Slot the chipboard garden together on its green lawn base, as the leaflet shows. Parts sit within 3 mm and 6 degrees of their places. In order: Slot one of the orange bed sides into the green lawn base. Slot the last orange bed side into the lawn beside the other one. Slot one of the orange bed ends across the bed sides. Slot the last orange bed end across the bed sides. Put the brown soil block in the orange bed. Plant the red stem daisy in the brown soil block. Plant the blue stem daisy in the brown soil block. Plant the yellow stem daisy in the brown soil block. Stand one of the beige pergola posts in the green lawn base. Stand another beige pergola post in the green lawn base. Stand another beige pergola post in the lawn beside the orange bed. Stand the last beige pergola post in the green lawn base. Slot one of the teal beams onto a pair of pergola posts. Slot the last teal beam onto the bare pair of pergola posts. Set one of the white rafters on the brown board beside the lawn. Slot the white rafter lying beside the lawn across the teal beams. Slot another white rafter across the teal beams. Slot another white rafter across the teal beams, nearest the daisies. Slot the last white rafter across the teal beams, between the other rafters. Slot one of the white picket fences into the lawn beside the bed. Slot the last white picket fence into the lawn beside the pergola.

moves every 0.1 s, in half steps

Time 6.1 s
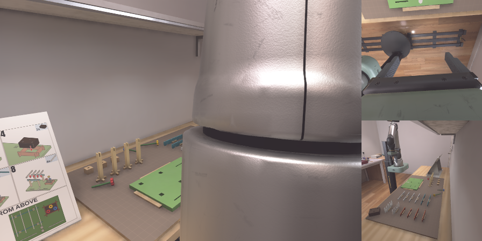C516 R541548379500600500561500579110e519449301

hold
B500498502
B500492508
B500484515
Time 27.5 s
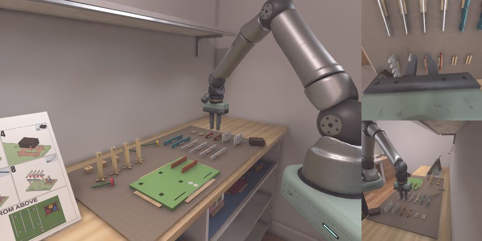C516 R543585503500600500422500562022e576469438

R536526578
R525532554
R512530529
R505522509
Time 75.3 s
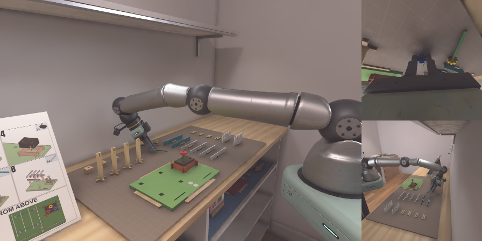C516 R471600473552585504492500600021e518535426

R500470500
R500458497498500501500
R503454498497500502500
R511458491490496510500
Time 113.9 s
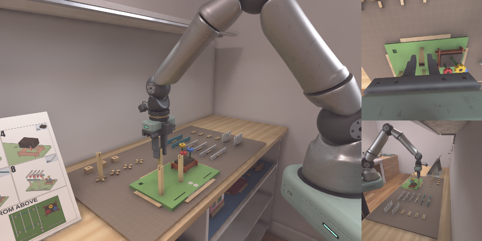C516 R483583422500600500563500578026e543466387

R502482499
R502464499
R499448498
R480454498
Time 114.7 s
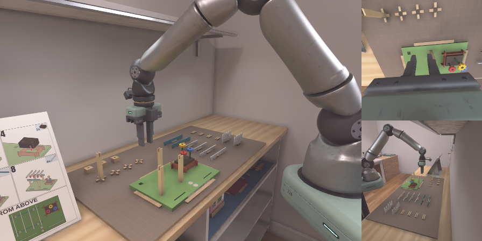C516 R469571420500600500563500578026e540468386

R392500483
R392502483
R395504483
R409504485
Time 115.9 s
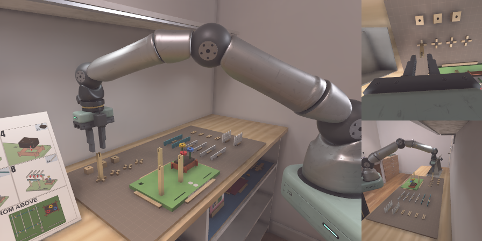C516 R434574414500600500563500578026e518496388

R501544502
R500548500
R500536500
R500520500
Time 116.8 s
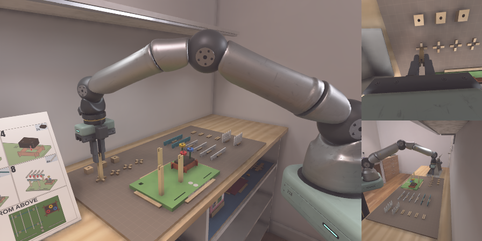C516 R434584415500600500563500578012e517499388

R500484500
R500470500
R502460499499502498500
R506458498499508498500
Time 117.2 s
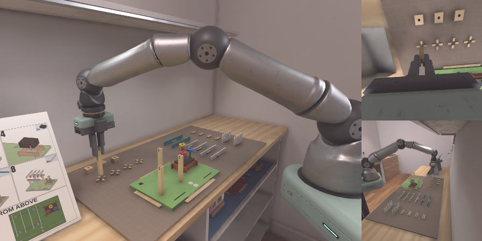C516 R434577414500600500564500577012e518497388

R518472496500522500500
R529488492500538500500
R537496489500548500500
R541498488500552500500
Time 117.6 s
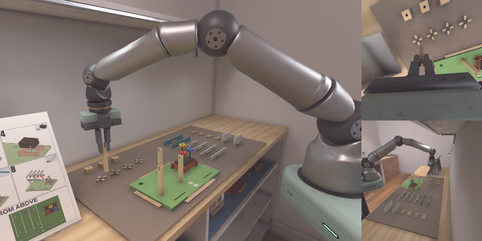C516 R441574412500600500584500555012e522490385

R544498488500554500500
R543498489500554500500
R543498489502554499500
R541498488500554500500e521476465
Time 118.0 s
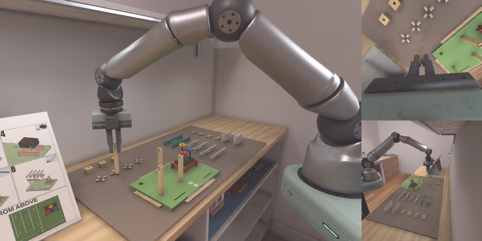C516 R450574410500600500599500516012e527482379

R541500488500554500500
R541500488500554500500
R543502487499554498500
R544504488499554498500
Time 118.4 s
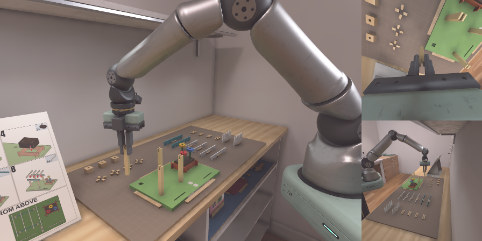C516 R460574407500600500597500474012e532477372

R541504488502552499500
R540506489502550499500
R534512491500544500500
R526516495500534500500
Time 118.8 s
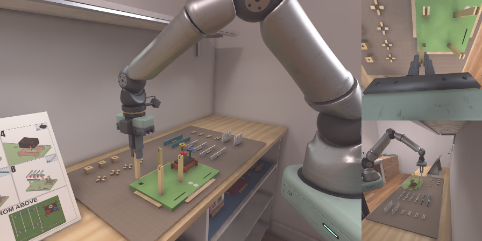C516 R468576405500600500581500442012e537474367

R515520496500520500500
R506522498
R500514500
hold
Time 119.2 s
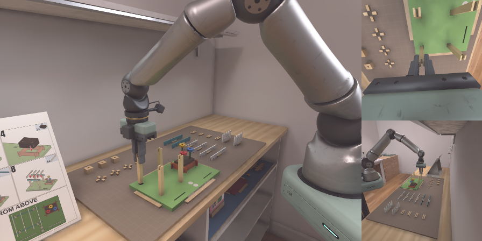C516 R469580405500600500578500437012e536474365

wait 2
R502500499
R502502499
R502510499
R501518502
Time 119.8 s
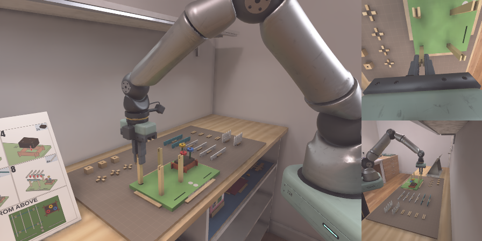C516 R469581405500600500578500437012e536474365

R501518502
R502518499
R502514499
hold
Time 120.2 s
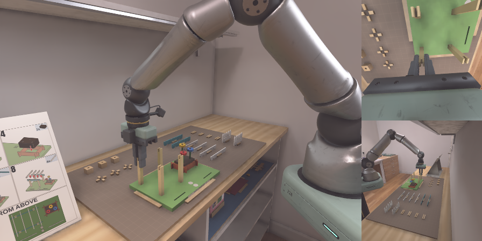C516 R470583405499600500578501437012e535475366

hold
R500500500500500500500
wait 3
R500500500500500500515
hold
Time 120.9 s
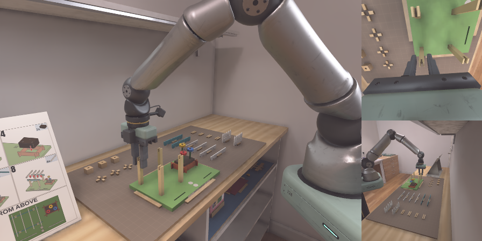C516 R470583405499600500578501437027e535475366

hold
hold
R500496500
R500486500
R502470503499500498500
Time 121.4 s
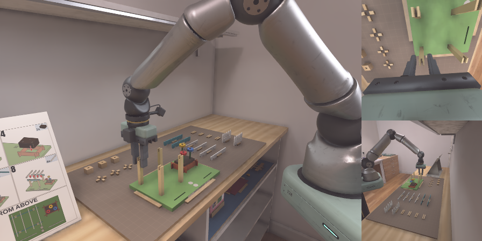C516 R470582405499600500578500437027e536475365

R504450512
R512442531
R524456565
R532476592500500500496
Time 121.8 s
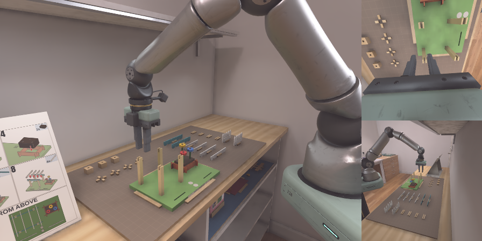C516 R472571412500600500578500437027e540470369

R536494604
R537506606
R539516607
R537520606
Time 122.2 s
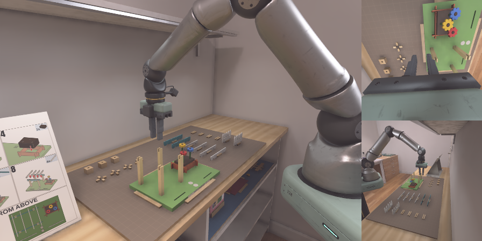C516 R481572436500600499578500437023e539470381

R537522606
R537526606
R536528604
R536530604
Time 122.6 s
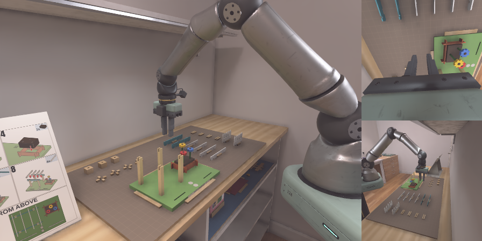C516 R489577459500600499578500437023e535474395

R535532602
R536534601
R535534600
R532534592
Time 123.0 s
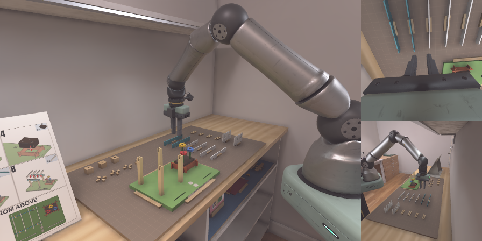C516 R497584481500600499578499437023e533482411

R528532577
R521528555
R512522531
R506516513
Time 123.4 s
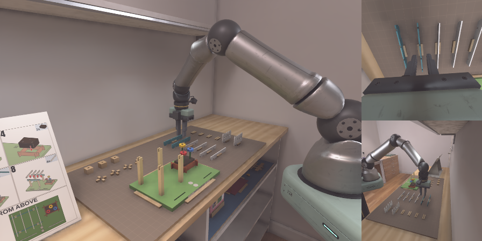C516 R502591494500600499578499437023e533489421

R501508504
hold
hold
R500516500
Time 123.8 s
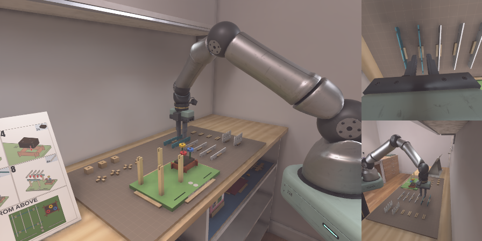C516 R502592495500600500578500437023e533490422

R500534503
R500536503
R500526500
R500514500
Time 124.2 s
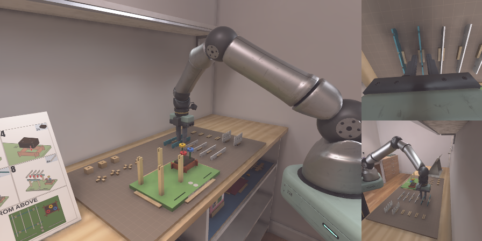C516 R502598495500600500578500437023e531493424

R500506500500500500478
hold
hold
hold
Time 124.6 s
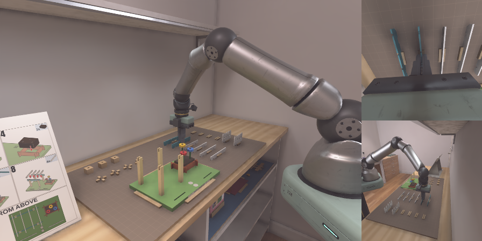C516 R502599495500600500578500437002e531493424

R500498500
R500486500
R499470498
R499448496
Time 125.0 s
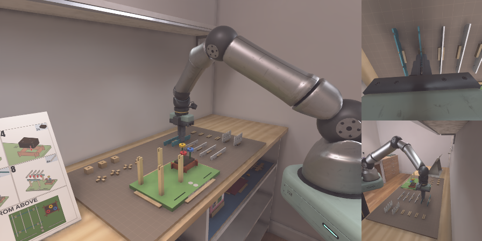C516 R502596495500600500578500437002e532492423

R497434487
R492430458
R486438427e508448430
R483448407
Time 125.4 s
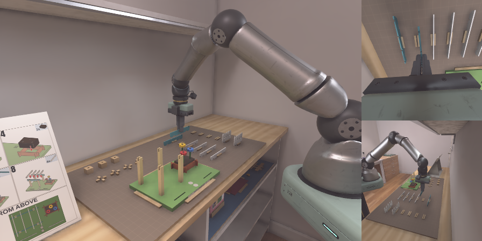C516 R500582486500600500578500437002e534482413

R479456399
R480462396
R480468394
R480470394
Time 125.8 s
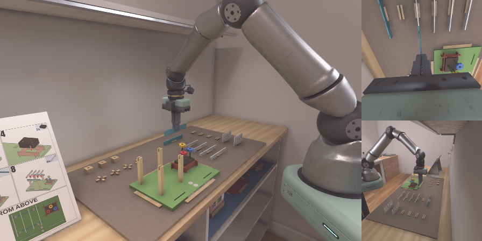C516 R495573463500600500578500438002e539471396

R479474392
R477478391
R477480391
R479482392
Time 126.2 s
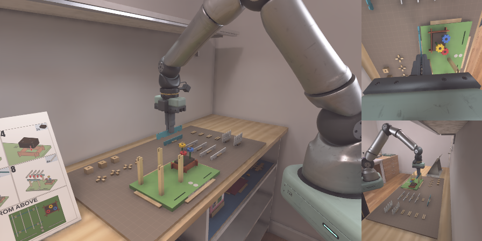C516 R490568439500600500578500437002e545465382

R480486391
R479490392500500500500
R479498399
R483508417
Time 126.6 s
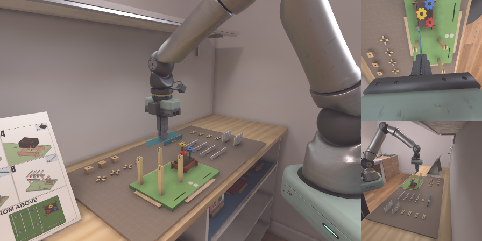C516 R486566416500600500578500437002e550462371

R487518439
R494522467
R499522488
R500512500
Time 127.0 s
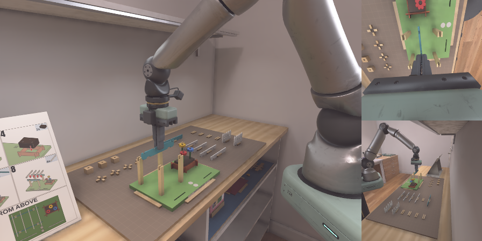C516 R484570407500600500578500437002e550463367

hold
R500500500
hold
R502500499
R509500493
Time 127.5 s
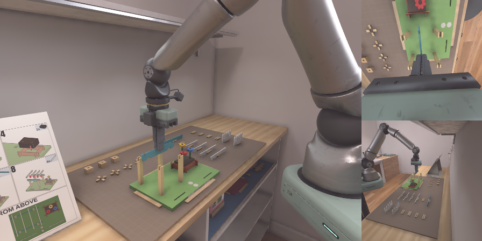C516 R485571407500600500578500437002e549463367

R520502487
R530504479
R535504473
R533504474
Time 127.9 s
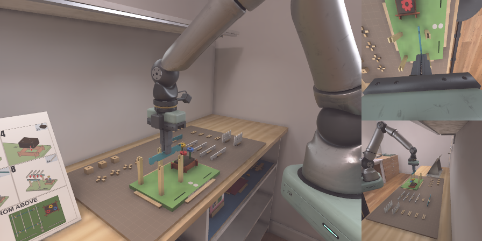C516 R491571402500600500578500437002e554460366

R525506480
R514504489
R506504495
R502508499
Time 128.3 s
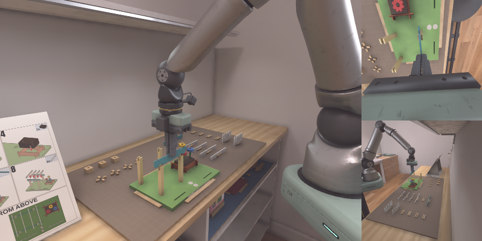C516 R494572400500600500578500437002e557458366

R500512500498500501500
R501512502487500510500
R501510502478500517500
R502510503483500514500
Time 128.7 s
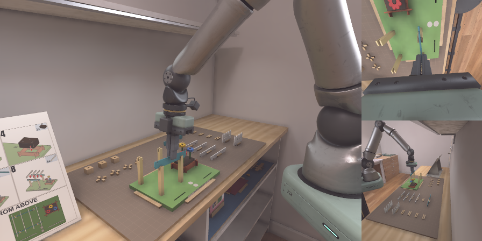C516 R494574400492599490578500437002e558457370

R500512500
R499514498509500493500
R500514497519500485500
R500514497517500486500
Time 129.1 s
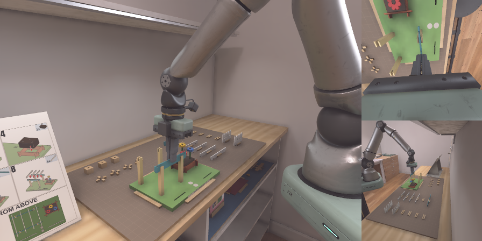C516 R494577399497600497578500437002e556459368

R502514499509500493500
R500514500505500496500
hold
hold
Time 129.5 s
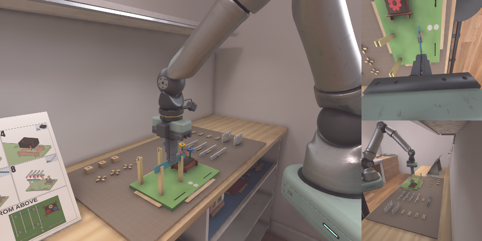C516 R494577400499600500578500437002e555460365

hold
R500500500500500500500
hold
hold
hold
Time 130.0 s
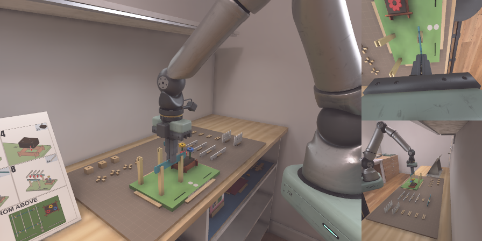C516 R494577400499600500578500437002e555460366

R498500501500500500520
hold
hold
hold
R502498499
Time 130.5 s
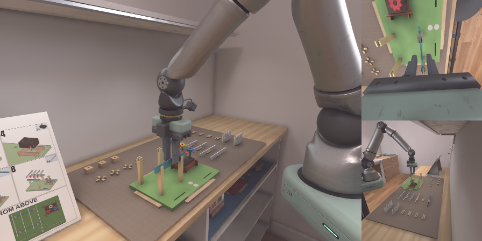C516 R494577400499600500578500437022e555460366

R502488499
R502476506500500497500
R500464526
R498464552500500500500
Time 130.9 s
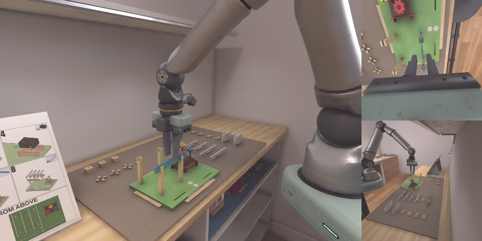C516 R494572402501600500578500437022e557459366

R497478587
R498496611
R497508619
R498512616
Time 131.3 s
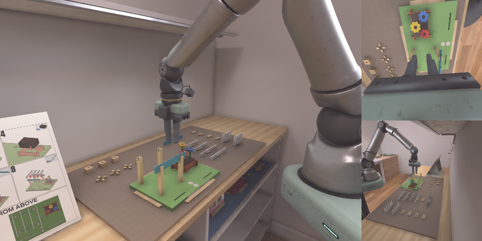C516 R494570424500600500578500437022e551461375

R496516618
R496520618
R498524616
R498526614
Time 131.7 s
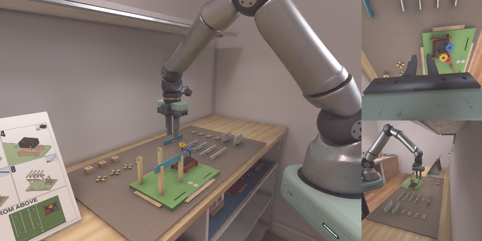C516 R493574450500600500578500437022e541468389

R496526615
R496528615
R498530614
R498532614
